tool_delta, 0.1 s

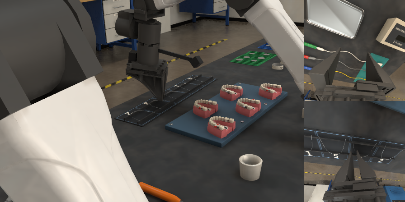R 7 357 907, -12 99 3, -25 0 -97, 14. L -247 279 289, 7 100 -4, -52 0 -85, 75. Camera 380, -2 38 93, 100 5 0

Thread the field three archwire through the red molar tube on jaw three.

R501500503500500500500
